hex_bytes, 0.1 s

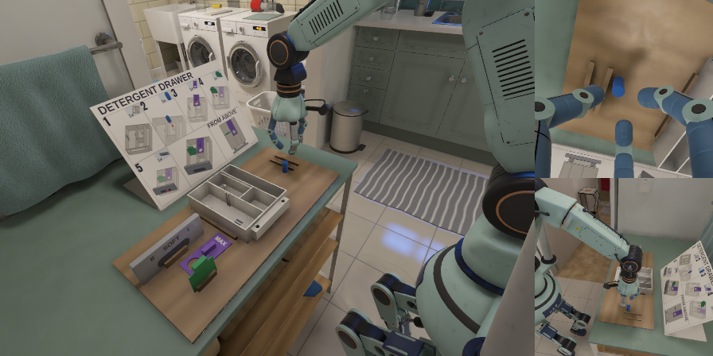R 40 418 649, 0 100 -1, -74 0 -68, 35, tips 0 -29 147, 20 12 147, -20 12 147. Base. Camera 1327, -3 63 77, 100 5 0

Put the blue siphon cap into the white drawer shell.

7C1812885800800800DD08008267DA7927C57C686D7C57C6800800800
